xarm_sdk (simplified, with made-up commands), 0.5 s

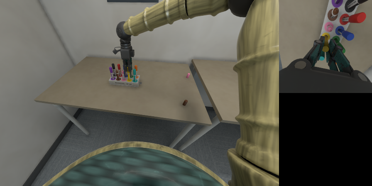R 708 179 152, -1 -1 -100, 100 -1 -1, 16. Base. Camera 130 11 517, 68 10 -72, 14 -99 0
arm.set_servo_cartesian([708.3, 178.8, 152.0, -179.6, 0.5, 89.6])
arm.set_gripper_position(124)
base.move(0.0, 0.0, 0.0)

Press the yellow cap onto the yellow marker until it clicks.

arm.set_servo_cartesian([708.8, 179.4, 142.2, -179.6, 0.5, 89.6])
arm.set_gripper_position(10)
